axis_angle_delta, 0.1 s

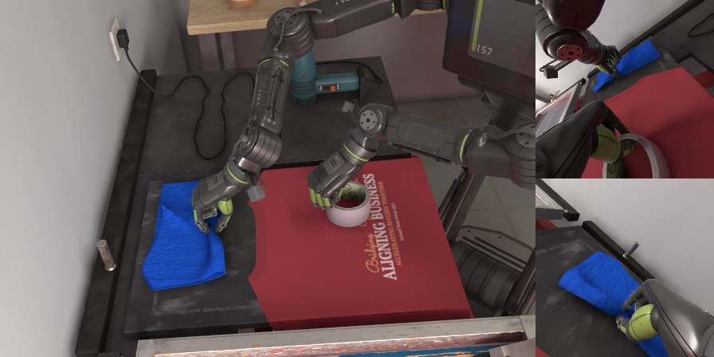R 645 -327 18, 5 -5 -100, 76 -64 7, 0, tips 16 40 122, 16 58 125, 6 45 62, -10 43 56, -22 41 51. L 456 -175 34, -1 1 -100, -87 49 1, 0, tips 15 -34 124, 17 -52 126, 6 -44 67, -10 -40 60, -21 -39 54. Camera 1164 428 946, -50 -55 -66, -68 72 -8

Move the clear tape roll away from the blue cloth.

right position: -0.1 0.1 -0.5; rotation: 0.39 0.91 0.15 0.5; thumb: 0.0 0.8 -0.3; index: 0.2 -1.2 -0.4; middle: 0.0 0.0 0.1; ring: 0.0 0.0 0.0; little: 0.1 0.0 0.0
left position: -0.1 0.3 1.5; thumb: 0.4 -2.9 -1.2; index: 0.6 2.8 -1.5; middle: 0.0 0.0 -0.2; ring: 0.0 -0.1 -0.2; little: 0.0 0.0 -0.1
